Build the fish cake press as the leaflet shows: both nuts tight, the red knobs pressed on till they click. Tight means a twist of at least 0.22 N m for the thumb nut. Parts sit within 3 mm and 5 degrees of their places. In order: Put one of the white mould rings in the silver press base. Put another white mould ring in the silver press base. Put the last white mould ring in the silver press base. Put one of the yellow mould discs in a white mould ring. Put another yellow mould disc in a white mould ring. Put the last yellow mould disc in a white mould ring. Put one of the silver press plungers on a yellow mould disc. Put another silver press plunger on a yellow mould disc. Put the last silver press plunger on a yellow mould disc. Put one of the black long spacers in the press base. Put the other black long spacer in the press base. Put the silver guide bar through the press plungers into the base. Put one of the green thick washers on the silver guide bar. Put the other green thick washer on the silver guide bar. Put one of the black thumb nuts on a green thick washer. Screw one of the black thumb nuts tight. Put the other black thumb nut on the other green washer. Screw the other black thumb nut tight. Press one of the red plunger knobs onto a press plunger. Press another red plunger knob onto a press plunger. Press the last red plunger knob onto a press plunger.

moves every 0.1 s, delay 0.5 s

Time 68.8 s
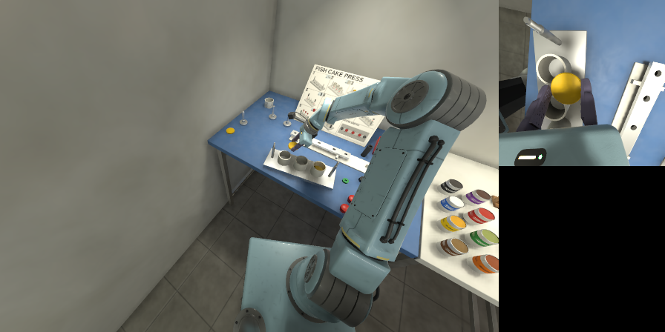C552 R550635384452588505510499599047e583543315

hold
R500500500
R500501500
R499505499
R499510498
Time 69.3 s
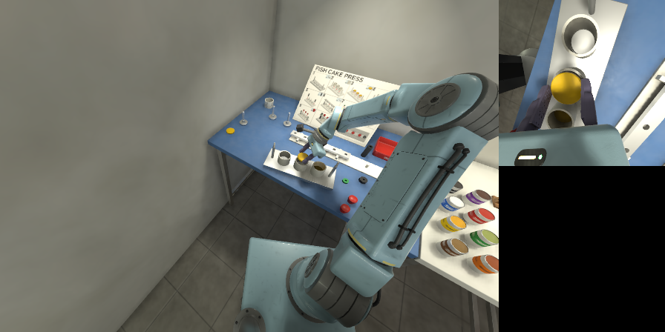C552 R556639374452588498495500600047e588543313

R500510498499500500500
R500507499
R500504500
hold
R500500500
hold
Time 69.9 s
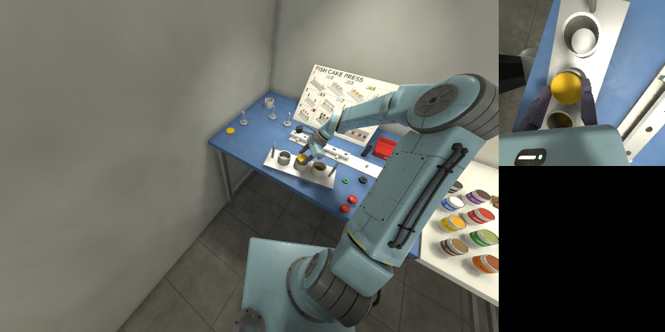C552 R555642374452588497495500600047e589545314

R500500500500500500510
R500500500500500500509
hold
hold
hold
R500499501
